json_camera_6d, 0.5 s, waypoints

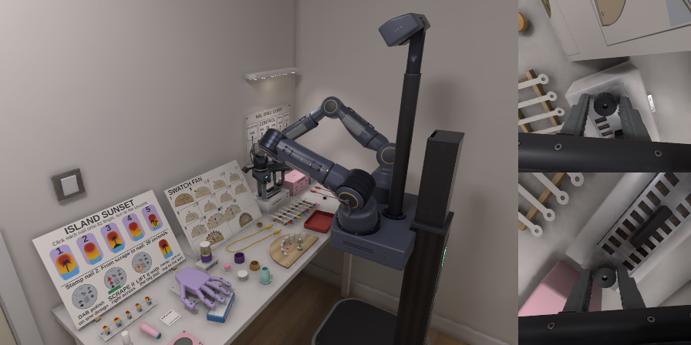R 103 54 1731, 4 93 37, -99 9 -11, 30. L 14 102 1622, 3 93 37, -44 -32 84, 36. Base. Camera 1595, -3 -93 -37
{"right": {"position": [0.103, 0.054, 1.731], "rotation": [0.134, 0.366, -0.921, -0.990, 0.087, -0.109], "gripper": 0.030}, "left": {"position": [0.014, 0.102, 1.622], "rotation": [-0.896, 0.194, -0.399, -0.442, -0.320, 0.838], "gripper": 0.036}, "base": [0.000, 0.000, 0.000]}

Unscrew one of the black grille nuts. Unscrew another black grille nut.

{"right": {"position": [0.103, 0.055, 1.730], "rotation": [0.338, 0.340, -0.877, -0.940, 0.162, -0.299], "gripper": 0.000}, "left": {"position": [0.014, 0.103, 1.622], "rotation": [-0.789, 0.255, -0.558, -0.613, -0.276, 0.740], "gripper": 0.000}, "base": [0.000, 0.000, 0.000]}
